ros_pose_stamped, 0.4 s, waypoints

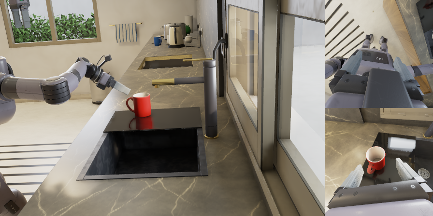R 530 -399 1061, 73 -32 -60, -36 -93 6, 94. L 279 -17 1362, 0 0 -100, 0 -100 0, 94. Camera -317 -1657 1449, 61 73 -31, 75 -66 -7
right_pose: {position: {x: 0.5296, y: -0.3986, z: 1.0614}, orientation: {x: 0.881, y: -0.153, z: 0.434, w: 0.108}}
right_gripper: {position: 0.0940}
left_pose: {position: {x: 0.2792, y: -0.0166, z: 1.3619}, orientation: {x: 1.000, y: 0.001, z: 0.001, w: 0.001}}
left_gripper: {position: 0.0940}

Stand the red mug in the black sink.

right_pose: {position: {x: 0.5451, y: -0.3848, z: 1.0605}, orientation: {x: 0.874, y: -0.241, z: 0.408, w: 0.106}}
left_pose: {position: {x: 0.2792, y: -0.0164, z: 1.3618}, orientation: {x: 1.000, y: 0.001, z: 0.000, w: 0.001}}
